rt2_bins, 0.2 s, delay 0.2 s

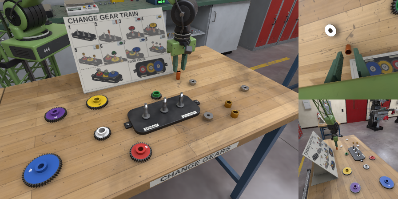R 832 8 894, 0 0 -100, -72 -69 0, 30. Base. Camera 941 -701 1279, -26 75 -61, 95 32 -2

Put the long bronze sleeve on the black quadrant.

0 128 128 125 128 128 128 180 128 128 128
